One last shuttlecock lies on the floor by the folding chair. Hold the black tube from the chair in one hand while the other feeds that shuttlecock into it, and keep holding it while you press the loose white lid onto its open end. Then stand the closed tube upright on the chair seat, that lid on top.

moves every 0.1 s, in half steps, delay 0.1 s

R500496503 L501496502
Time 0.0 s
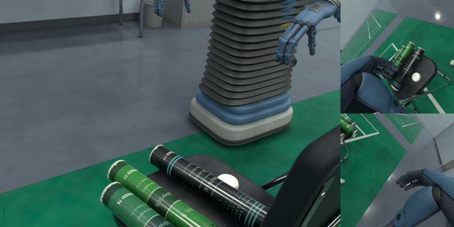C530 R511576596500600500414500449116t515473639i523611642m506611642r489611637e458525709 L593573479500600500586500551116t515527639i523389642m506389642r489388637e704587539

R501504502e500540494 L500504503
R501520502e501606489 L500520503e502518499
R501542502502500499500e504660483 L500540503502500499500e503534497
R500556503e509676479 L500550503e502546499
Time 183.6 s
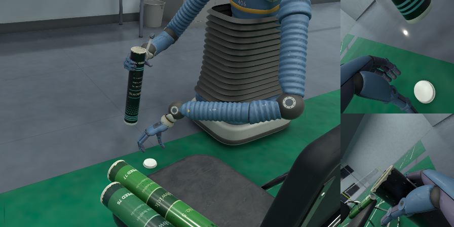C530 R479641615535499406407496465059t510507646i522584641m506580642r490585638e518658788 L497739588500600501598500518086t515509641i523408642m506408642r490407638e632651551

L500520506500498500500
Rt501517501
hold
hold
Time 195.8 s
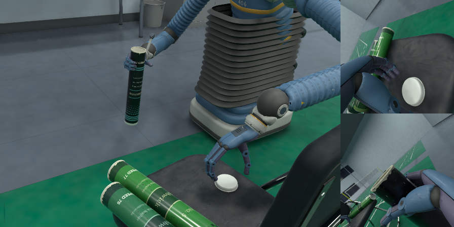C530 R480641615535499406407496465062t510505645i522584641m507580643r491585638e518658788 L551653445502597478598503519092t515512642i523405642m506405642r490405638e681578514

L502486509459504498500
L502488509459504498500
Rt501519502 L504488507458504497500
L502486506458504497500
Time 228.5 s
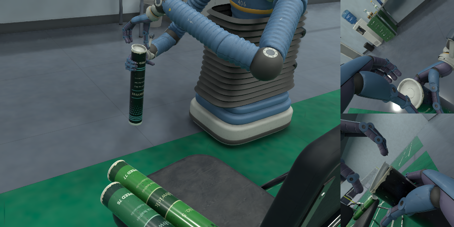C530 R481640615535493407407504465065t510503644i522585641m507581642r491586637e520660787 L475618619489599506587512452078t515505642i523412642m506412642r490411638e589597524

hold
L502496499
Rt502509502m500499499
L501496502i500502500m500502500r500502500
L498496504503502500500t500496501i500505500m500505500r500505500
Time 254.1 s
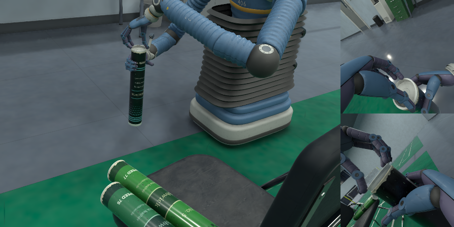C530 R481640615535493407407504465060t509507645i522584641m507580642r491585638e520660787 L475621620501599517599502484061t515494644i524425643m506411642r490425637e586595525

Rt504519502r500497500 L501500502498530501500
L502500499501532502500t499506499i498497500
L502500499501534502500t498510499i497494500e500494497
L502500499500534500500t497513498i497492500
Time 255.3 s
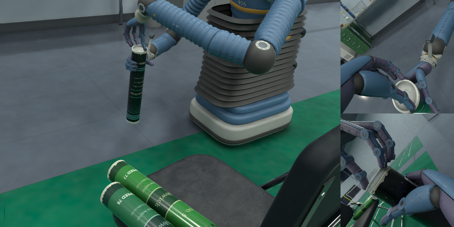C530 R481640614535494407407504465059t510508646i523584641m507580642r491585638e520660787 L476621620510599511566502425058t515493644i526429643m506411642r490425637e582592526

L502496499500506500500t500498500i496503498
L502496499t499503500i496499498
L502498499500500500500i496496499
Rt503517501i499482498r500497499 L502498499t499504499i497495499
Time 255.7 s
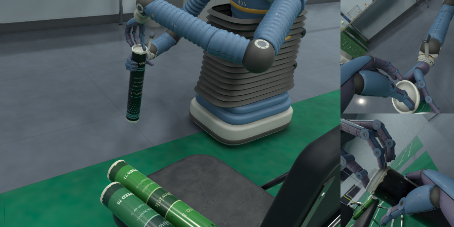C530 R481640614535494407407504465059t510508646i523584641m507579642r491584638e520660787 L476621620510599511562502422057t515491644i522428641m506411642r490425637e582591526

R501496502500500500500 Lt500505499i500495501
L501494502i503498502
R500496500 L498492504t500504499i503502501
R500496500 L498486504t500501500
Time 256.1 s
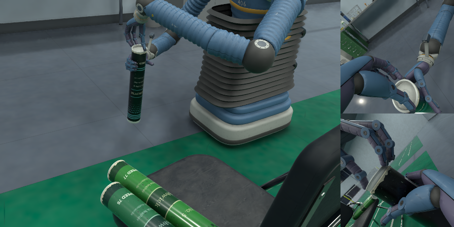C530 R481640615535494407407504465059t511507645i523584641m507579642r490584637e520660787 L476621620510599511562502422064t515496643i522423643m506411642r490425637e581591526

L500482503t500499500i500503500
L503480503t500498500
L501482502i500501500
hold
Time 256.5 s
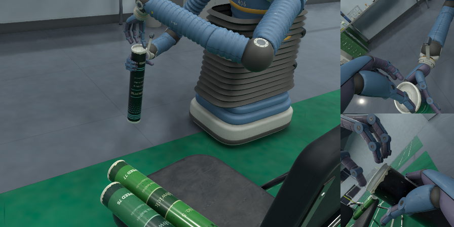C530 R481640615535494407407504465059t511507645i523584641m507579642r490584637e520660787 L476618620510599511562502422061t515494644i523426642m506411642r490425637e581590526

Rt501518501r500497500
hold
L501496502
Rt501521501i498480497 L501496502500502500500t500504500i500493500m500509500r500494500
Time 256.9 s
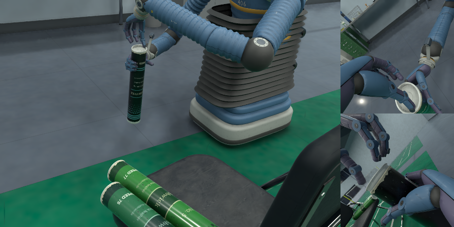C530 R481640615535494407407504465059t510507645i523584641m507579642r490584638e520660787 L476617620510599511562502422060t515494644i523426642m506411642r490425637e580590526

Rt502523501i498479497m500496499 L502496499500508503500t500508499i500490500m500505500r500490500
Rt502524501m500495499r500496500 L502496496498516504500t500510498i500488500m500500499r500489500
L502494496500530506500i500493500m500496500r500493500
L502492496501542510500
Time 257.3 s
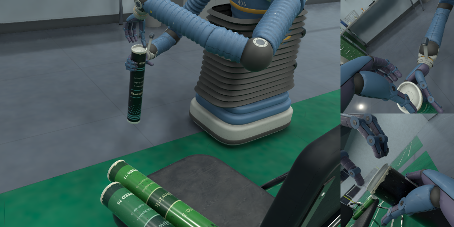C530 R481640615535494407407504465059t510508645i522584641m507579642r490584638e520660787 L476617620509599509555503417072t515502642i523415642m506415642r490414637e580590527

L502494493501548510500
L502494490499550511500t500501500
L502494490499550511500e478502514
L502496490499552511500e476500515
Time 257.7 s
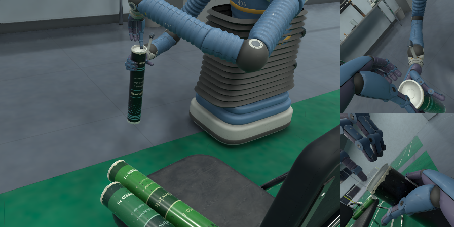C530 R481640615535494407407504465058t510508646i522584641m507579642r490584638e520660787 L475616618504600507522506403076t515504642i523413642m506413642r490413637e577592529

L501500492499552511500e476502518
L502502493501552510500
L502502493501548510500
L501502492498544510500
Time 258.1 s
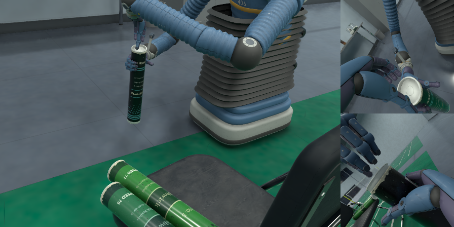C530 R481640615535494407407504465058t510508646i522584641m507579642r490584638e520660787 L475617616498600507483506402076t515504642i523413642m506413642r490413637e572592532

L502500493498534507500
L502498496498524504500
L500500497500512503500
hold
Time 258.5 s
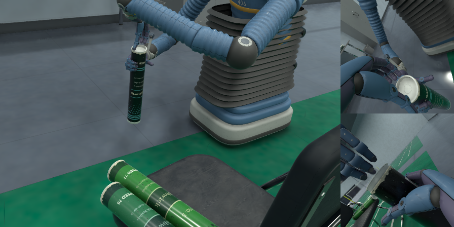C530 R481640615535494407407504465058t510508646i522584641m507579642r490584638e520660787 L475618615495600507460504408076t515504642i523413642m506413642r490413637e569592534

L503496500
hold
hold
hold
L500500500
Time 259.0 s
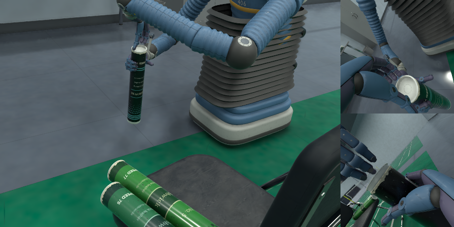C530 R481640615535494407407504465058t510508646i522584641m507579642r490584638e520660787 L475618615494600507460504408076t515504642i523413642m506413642r490413637e569592535

L501502502
L501506502
L498506501499500498500e496500501
L498506501
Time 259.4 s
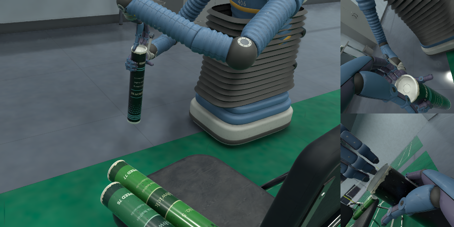C530 R481640615535494407407504465058t510508646i522584641m507579642r490584638e520660787 L475619615495600507460504408076t515504642i523413642m506413642r490413637e569593535

L500506500
L502504499
L500502497
L500502497m500501500
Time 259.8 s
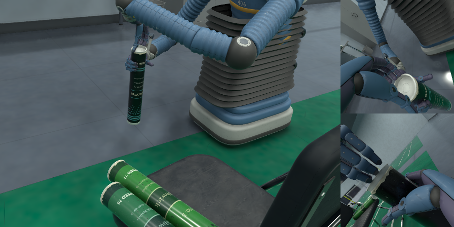C530 R481641615535493407407504464058t509508645i522584641m507579642r490584638e520660787 L474621615495600507460505408077t515504642i523413642m506412642r490413637e568592535

L502502499
hold
Lm500502501
Li500502500
L502502499
Rt505523501r501495499 L500504497m500503501
L499506496
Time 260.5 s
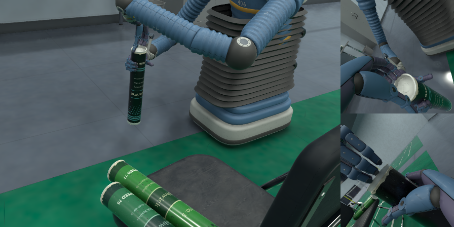C530 R481641615535493407407504464058t509508645i522584641m507579642r490584638e520660787 L474621615495600507460505408077t515504642i523413642m506412642r490413637e568593535

L500508494
L500510494
hold
L500508497m500504501
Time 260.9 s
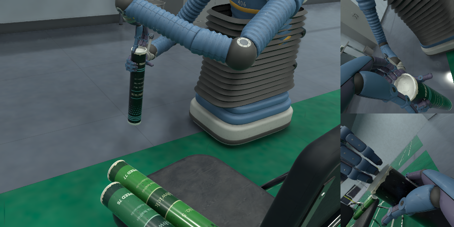C530 R481641614535493407407505464058t509508645i521584641m507579642r490584638e520660787 L474621615495600508460505408077t515504642i523412642m506412642r490413637e568593535

Li500504500
Lm500505501
hold
hold
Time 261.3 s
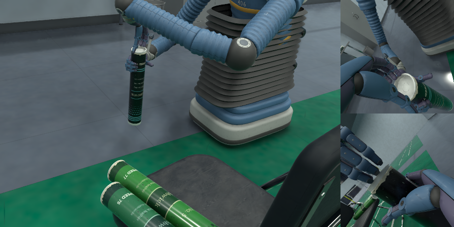C530 R481641614535493407407505464058t509508645i521584641m507579642r490584638e520660787 L474622615496600508460506408077t515504642i523412642m506412642r490413637e568593535

L502504496m500505501
L503500497i501505500m500506501
L503492500
L504488502
L504488502502500499500i500503499
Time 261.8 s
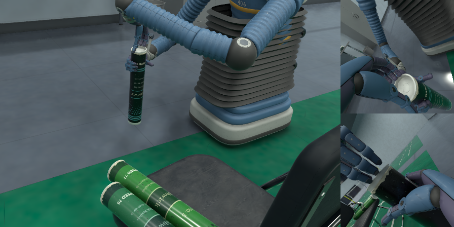C530 R481641614535493407407504464058t510508646i522584641m507579642r490584638e520660787 L474621615496600508460506408075t515504642i524414642m506414642r490413637e568593535

L503490500507502496500
L501496502513504494500m500499500
L500502503518504493500i499497501m500496500
L501506502518504493500m500496499
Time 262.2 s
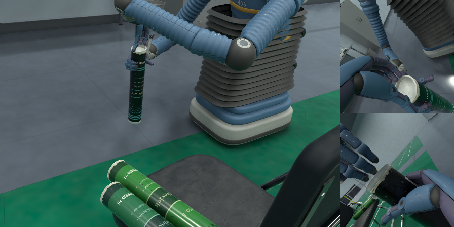C530 R481640615535494407407504464058t511508646i522584641m507579642r491583638e520660787 L475619616498599513459512409072t515504642i524417641m506417643r490413637e568594536

L500504500518504493500
L501502502515504493500i500499500
L500502500510502497500e497508508
L500500500504502499500
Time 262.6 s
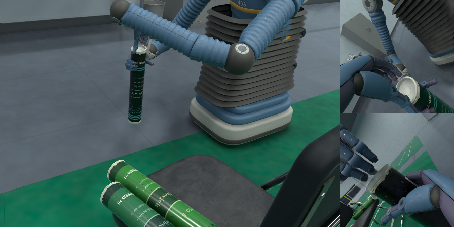C530 R481640615535494407407504465058t511508646i522584641m507579642r491583638e520660787 L475621617504596526458525413075t515504642i523414642m506413642r490413637e568599538

hold
hold
hold
L503496500500502500500
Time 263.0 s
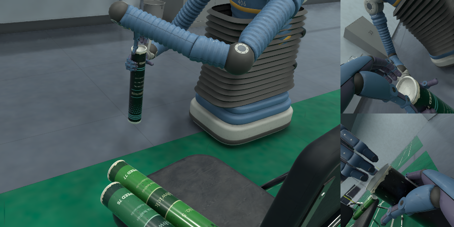C530 R481640615535494407407504465058t511508646i522584641m507579642r491583638e520660787 L475621617505596528457527414076t515504642i523413642m506413642r490413637e568599538

L503496500500508500500
L500496500500514500500
Rt501523501i500479497 L500496500500518500500
L501498502500520500500
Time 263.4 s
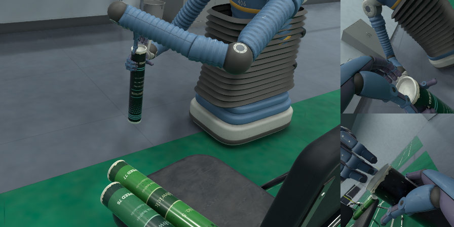C530 R481640615535494407407504465058t511508646i522584641m507579642r491583638e520660787 L475621617507596528452527416076t515504642i523413642m506413642r490413637e566599539

L500498503500522500500
L500496503500522500500e473490518
L501496502500522500500e474476509
L501498502500518500500e478472505
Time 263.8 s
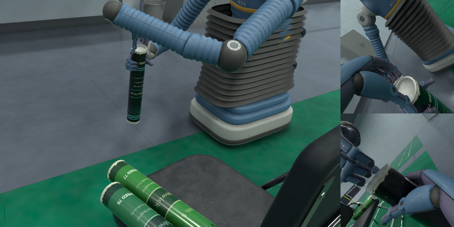C530 R481640615535494407407504465057t510509646i523584641m507579642r491584638e520660787 L475622617511596527440528425076t515504642i523413642m506413642r490413637e562597542

L501502502500514500500e483476504
L501502502500508500500e489480502
L502502499e494486500
Le497492500
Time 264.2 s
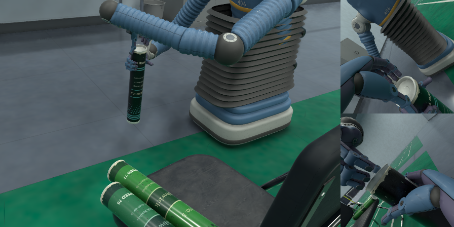C530 R481640615535494407407504465057t510509646i523584641m507579642r491584638e520660787 L475622617514596525432528432076t515504642i523413642m506413642r490413637e558592542

hold
hold
Lt500499500i500502500m500502500r500502500
Lt500496501i500505500m500505500r500505500
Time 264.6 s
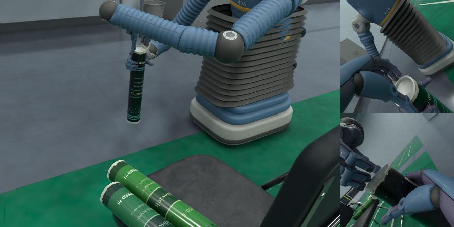C530 R481640615535494407407504465057t510509646i523584641m507579642r491584638e520660787 L475623617514596525432528432076t515504642i523414642m506413642r490413637e558590542

L503496500
Rt503521500 Lt500496501i500504500m500504500r500504500
Lt500496501m500501500r500504500
Lt500494501i500503499r500504500
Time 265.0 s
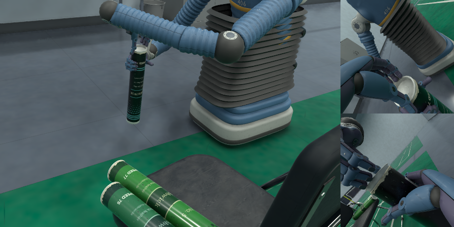C530 R481640615535494407407504465059t510507645i523584641m507579642r491584638e520660787 L475623617514596525432528432068t515502643i523418642m506418642r490418637e558590542

Lt500493501i500504499m500501499r500504500
Rt504523502i498480498m499496500r499496499 L501498502m500502500r500503500
Lt500493501m500504499r500503500
Lm500504500
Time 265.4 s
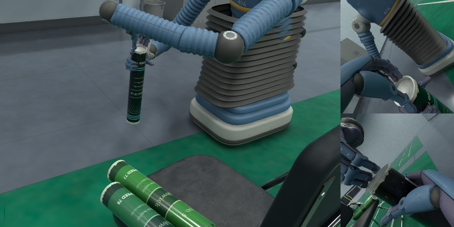C530 R481640615535493407407504465059t510507645i523584641m507579642r491584638e520660787 L475623617514596525432528432065t515500643i523421642m506418642r490423638e558590542

L504498502
Li500503500
hold
L503498500t500493502m500504499
Lt500492502i499504500
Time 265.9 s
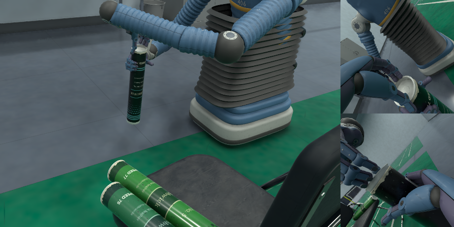C530 R481640615535493407406503465058t510508646i523584641m507578643r490584637e521660787 L475623617514596525432528432064t515499643i523421642m506418642r490424638e558590542

Lt500493502i500503500
hold
Lt500495501m500503499
Lt500498500i500501500m500501500
